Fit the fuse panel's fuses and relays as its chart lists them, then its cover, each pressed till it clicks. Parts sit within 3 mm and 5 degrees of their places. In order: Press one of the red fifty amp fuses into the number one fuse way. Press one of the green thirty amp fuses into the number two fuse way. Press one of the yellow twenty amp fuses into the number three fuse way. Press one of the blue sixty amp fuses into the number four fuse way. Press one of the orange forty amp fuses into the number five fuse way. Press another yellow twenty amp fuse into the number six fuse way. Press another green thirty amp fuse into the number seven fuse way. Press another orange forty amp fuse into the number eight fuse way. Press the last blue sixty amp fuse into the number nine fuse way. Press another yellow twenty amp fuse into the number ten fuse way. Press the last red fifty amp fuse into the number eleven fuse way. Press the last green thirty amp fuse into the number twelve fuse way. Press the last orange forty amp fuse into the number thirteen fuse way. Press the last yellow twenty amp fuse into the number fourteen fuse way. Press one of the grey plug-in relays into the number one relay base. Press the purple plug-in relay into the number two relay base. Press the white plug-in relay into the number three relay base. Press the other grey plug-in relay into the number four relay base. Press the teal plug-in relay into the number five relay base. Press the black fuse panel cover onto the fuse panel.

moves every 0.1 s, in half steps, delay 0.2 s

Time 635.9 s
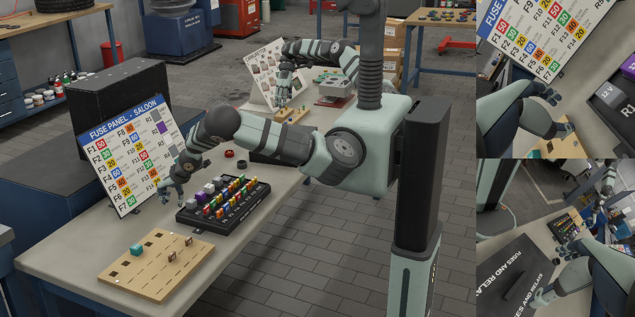C527 R537683736500600500461500408081t513490603i518589604m503590605r489590602e586627699 L434711597499600500587501451041t513488604i520434606m505434605r492466555e486621537

L443500411
L443502413
L445504413
L447510417
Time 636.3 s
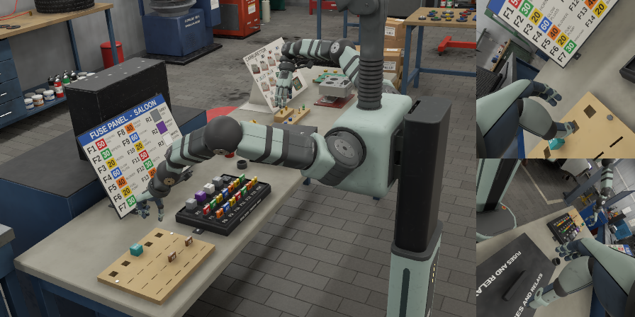C527 R537683736500600500461500408081t513490603i518589604m503590605r489590602e586627699 L422711578500600500587500451041t513488604i520434606m505434605r492466555e486624525

L464536442
L482562469
L493564488e484548507
L500546496
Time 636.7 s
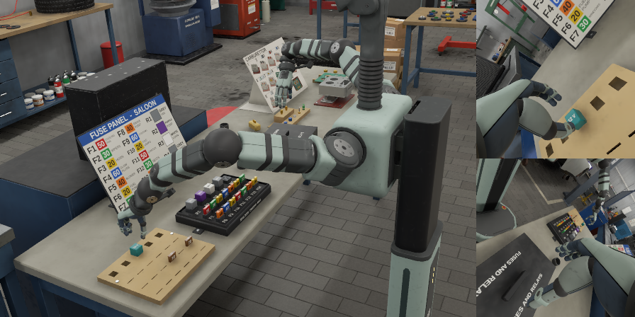C527 R537683736500600500460500408081t513490603i518589604m503590605r489590602e586627699 L412717563500600500587500451041t513488604i520434606m505434605r492466555e485629520

L502524498
hold
hold
hold
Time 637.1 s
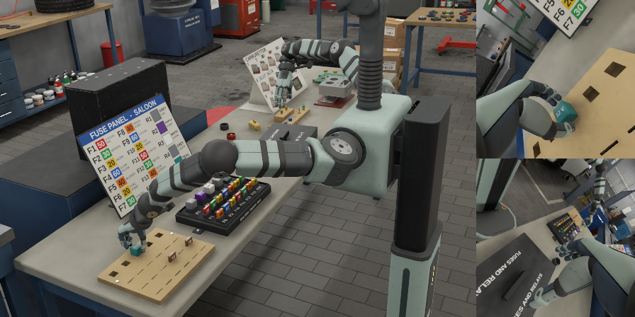C527 R537683736500600500461500408081t513490603i518589604m503590605r489590602e586627699 L411726562500600499587500451041t513488604i520434606m505434605r492466555e483636521

L502500500t500498500i500502500m500502500
L504502500t500495500i500506500m500505500
L504502500t500495500m500505500
Lt500496500i500506500m500505500
Lt500496500i500506500m500505500
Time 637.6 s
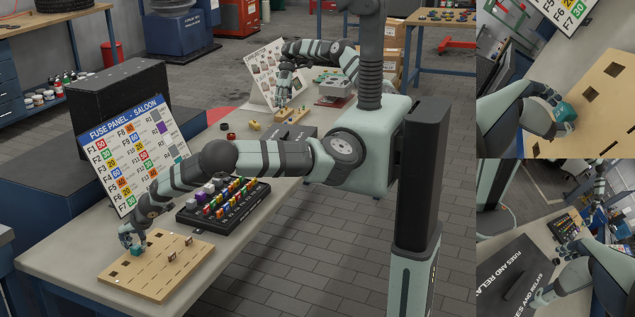C527 R537683736500600500461500408081t513490603i518589604m503590605r489590602e586627699 L411726562500600500587500451038t513486604i520436606m505436605r492466555e483636521

Lt500496500i500506500m500505500
L502496498t500496500i500506500m500505500
L502492498t500501500i500501500m500505500
L502474498t500496499i499504499m500502499
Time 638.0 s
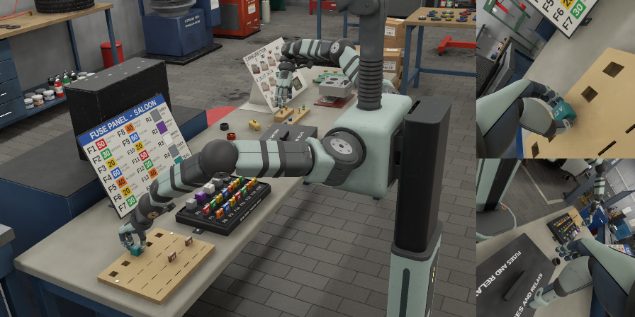C527 R537683736500600500461500408081t513490603i518589604m503590605r489590602e586627699 L412726562500600500587500451026t513482604i520443606m505442605r492466555e483636521

L502452500t501486497i499507498m500505498r500500498
L504422504t502477494i499511497m500508497
L513408511t502476493i499512496m500509496r500500497
L530424540t502476493i498513496m499511496
